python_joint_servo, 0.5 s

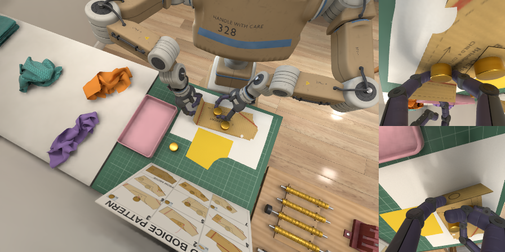R joints 107 30 -103 113 -64 6 22, 381 -134 827, 6 26 -96, -89 45 6, 0, tips 0 0 147, 0 11 108. L joints 78 18 -85 116 -59 -28 18, 346 -35 799, 21 -58 -79, 92 39 -4, 28, tips 0 22 145, 0 -23 146. Torso joints 385. Base. Camera 682 -25 1522, -31 -15 -94, -25 97 -7
right.servo_j([1.867, 0.521, -1.793, 1.981, -1.125, 0.104, 0.384])
right.gripper.move(0.000)
right.move_thumb(0.000, 0.000, 0.147)
right.move_index(0.000, 0.011, 0.108)
left.servo_j([1.363, 0.310, -1.481, 2.027, -1.032, -0.481, 0.321])
left.gripper.move(0.028)
left.move_thumb(0.000, 0.022, 0.145)
left.move_index(0.000, -0.023, 0.146)
torso.move(0.385)
base.move(0.000, 0.000, 0.000)

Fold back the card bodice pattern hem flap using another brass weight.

right.servo_j([1.767, 0.547, -1.783, 1.997, -0.970, -0.011, 0.349])
right.move_thumb(0.000, 0.001, 0.146)
left.servo_j([1.362, 0.310, -1.481, 2.025, -1.031, -0.479, 0.320])
left.gripper.move(0.014)
left.move_thumb(0.000, 0.002, 0.137)
left.move_index(0.000, 0.007, 0.132)
